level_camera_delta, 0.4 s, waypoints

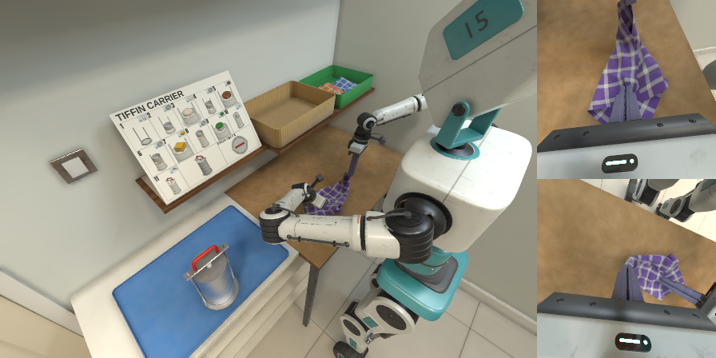R 354 800 871, -10 99 -14, -57 -17 -81, 2. L 207 881 769, 46 76 46, 71 0 -71, 2. Base. Camera 900, -3 69 73, 100 5 0

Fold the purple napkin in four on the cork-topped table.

R499497500501500501501 L499489497499500501501 B499500500
